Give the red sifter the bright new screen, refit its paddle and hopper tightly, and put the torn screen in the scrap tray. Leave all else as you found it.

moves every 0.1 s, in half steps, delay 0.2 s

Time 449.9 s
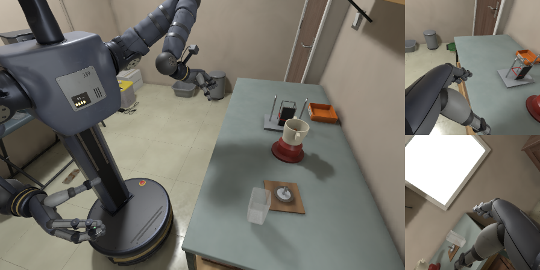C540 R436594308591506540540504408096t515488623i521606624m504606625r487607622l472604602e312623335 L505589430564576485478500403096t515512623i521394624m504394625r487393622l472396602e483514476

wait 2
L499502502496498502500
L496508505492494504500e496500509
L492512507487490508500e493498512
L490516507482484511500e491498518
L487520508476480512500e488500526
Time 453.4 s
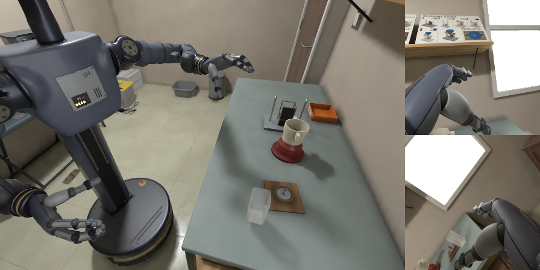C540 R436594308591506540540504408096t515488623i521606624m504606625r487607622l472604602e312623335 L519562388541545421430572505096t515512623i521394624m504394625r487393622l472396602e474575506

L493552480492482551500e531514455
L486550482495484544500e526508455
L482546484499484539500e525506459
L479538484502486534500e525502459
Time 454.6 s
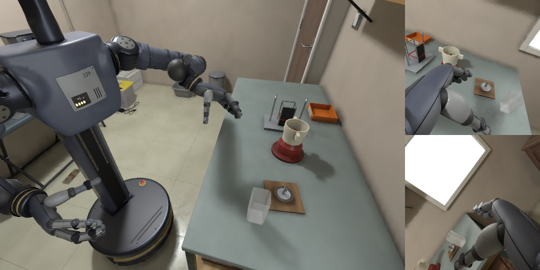C540 R436594308591506540540504408096t515488623i521606624m504606625r487607622l472604602e312623335 L511587380523564427405501470096t515512623i521394624m504394625r487393622l472396602e488581484

hold
hold
B500500503
B500500508
B500500515
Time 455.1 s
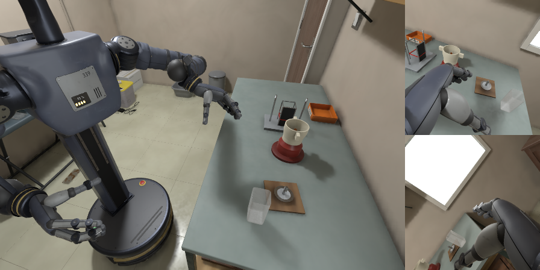C540 R436594308591506540540504408096t515488623i521606624m504606625r487607622l472604602e312623335 L511588380523564427405500470096t515512623i521394624m504394625r487393622l472396602e488581483

B500500521
L500500503 B500500527
B500500533
B500500538
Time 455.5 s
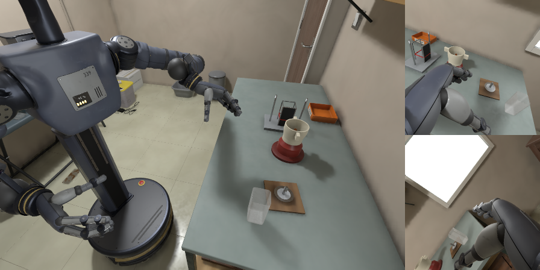C540 R440594311590506544544504410096t515488623i521606624m504606625r487607622l472604602e315623332 L512588386526564428406500466096t515512623i521394624m504394625r487393622l472396602e485581488

R502500501 L500500503 B500500543
B500500549
B500500554
B500500558
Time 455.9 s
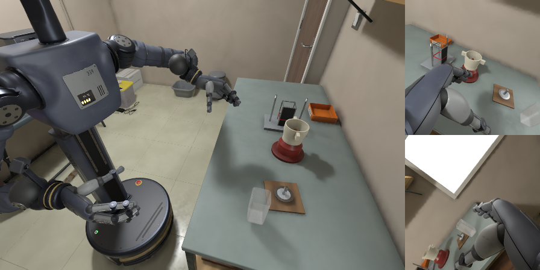C540 R451594319584506554554504416096t515488623i521606624m504606625r487607622l472604602e325623327 L514588402534564431410500456096t515512623i521394624m504394625r487393622l472396602e476581501

B500500562
B500500567
L499500502 B500500570
R500498503 B500500573
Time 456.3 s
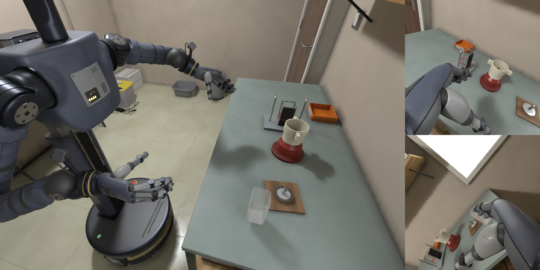C540 R466594335573506568568504426096t515488623i521606624m504606625r487607622l472604602e341623320 L514588428546564438419500441096t515512623i521394624m504394625r487393622l472396602e458581518

B500500576
B500500579
B500500581
B500500582
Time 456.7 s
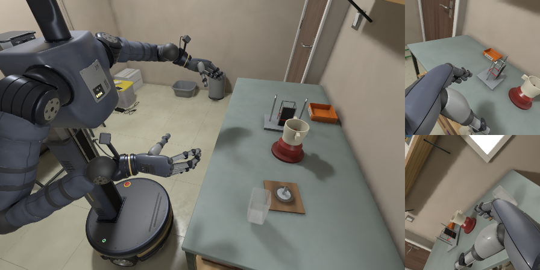C540 R481594358556506582582504443096t515488623i521606624m504606625r487607622l472604602e363624315 L507588459558564450435500424096t515512623i521394624m504394625r487393622l472396602e432581534

B500500583
B500500584
B500500585
B500500584
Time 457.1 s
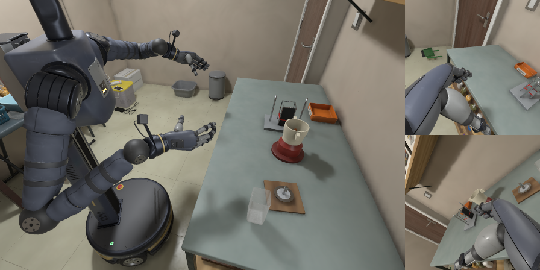C540 R491594387534506594594504466096t515488623i521606624m504606625r487607622l472604602e387624316 L491588491569564466456500410096t515512623i521394624m504394625r487393622l472396602e400581546

B500500583
B500500582
B500500581
B500500579
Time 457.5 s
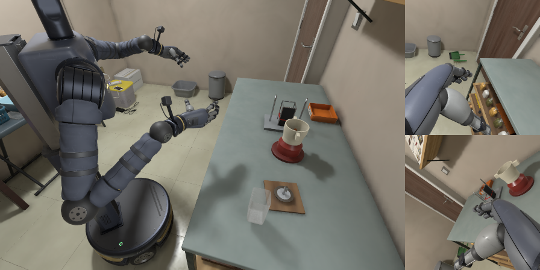C540 R494594418509506599600504491096t515488623i521606624m504606625r487607622l472604602e411624323 L466588519575564485480500402096t515512623i521394624m504394625r487393622l472396602e365581548

B500500576
B500500572
B500500569
B500500566
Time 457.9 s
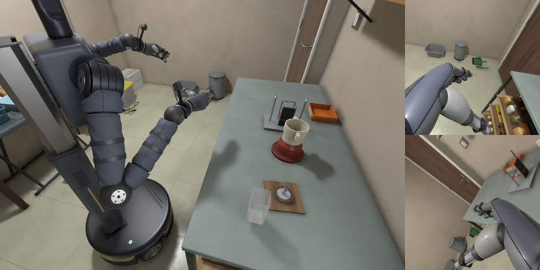C540 R489594448485506599599504515096t515488623i521606624m504606625r487607622l472604602e431624335 L438588539576564503504500400096t515512623i521394624m504394625r487393622l472396602e332581543

B500500562
R501500498 B500500557
B500500552
B500500547
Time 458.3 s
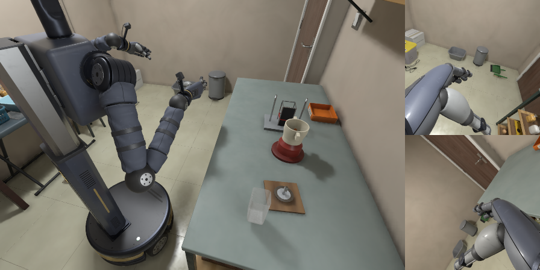C540 R479594471465506593594504535096t515488623i521606624m504606625r487607622l472604602e445624349 L411588549574564519524500403096t515512623i521394624m504394625r487393622l472396602e306581532

L503500500 B500500542
B500500536
B500500531
R501500498 B500500525
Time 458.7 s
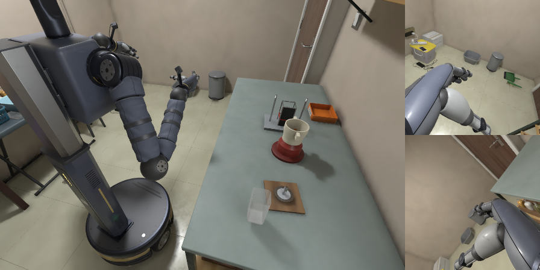C540 R469594486451506587587504548096t515488623i521606624m504606625r487607622l472604602e454624360 L390588554571564530539500408096t515512623i521394624m504394625r487393622l472396602e289581521

B500500519
B500500513
R501500498 L503500500 B500500507
B500500500
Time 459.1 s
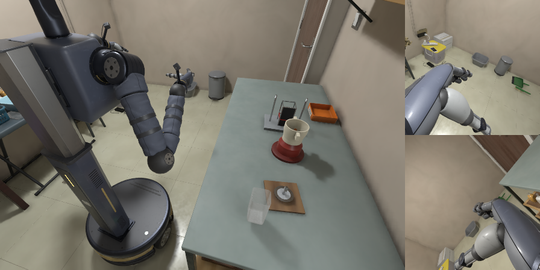C540 R463594493445506583583504555096t515488623i521606624m504606625r487607622l472604602e458623367 L379588555568564535546500411096t515512623i521394624m504394625r487393622l472396602e281581514

B502500493
B504500486
B507500479
B509500473
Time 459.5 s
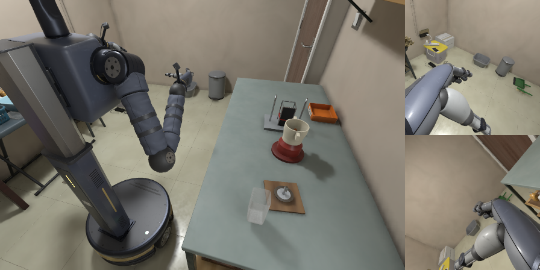C540 R463594493444506583583504556096t515488623i521606624m504606625r487607622l472604602e458623367 L378588555568564536546500411096t515512623i521394624m504394625r487393622l472396602e281581514

R503500500 L503500500 B511500467
B512500460
B514499454
L503500500 B516499449
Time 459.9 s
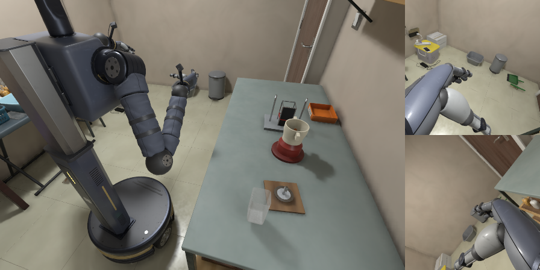C540 R470594490451506587587504549096t515488623i521606624m504606625r487607622l472604602e456623364 L391588557570564530539500408096t515512623i521394624m504394625r487393622l472396602e291581524

B518499445
B520499440
B522499434
R501500498 B523499430
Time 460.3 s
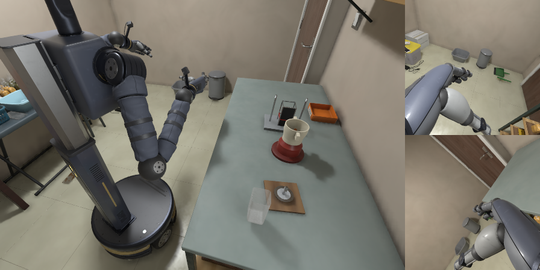C540 R484594480465506593594504535096t515488623i521606624m504606625r487607622l472604602e451623358 L416588559574564519525500403096t515512623i521394624m504394625r487393622l472396602e312581541

B523498427
B524498424
L501498498 B525498422
B526498420
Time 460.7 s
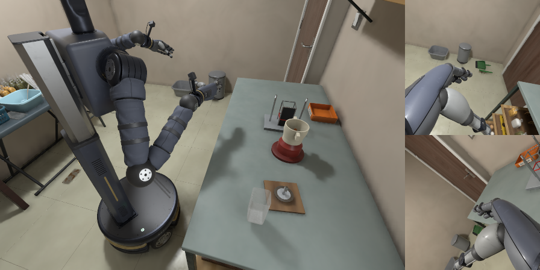C540 R501594463485506599599504514096t515488623i521606624m504606625r487607622l472604602e442623351 L451588555576564503504500400096t515512623i521394624m504394625r487393622l472396602e346581560

B527498418
L501500498 B527498418
B527498417
R500500497 B527498417
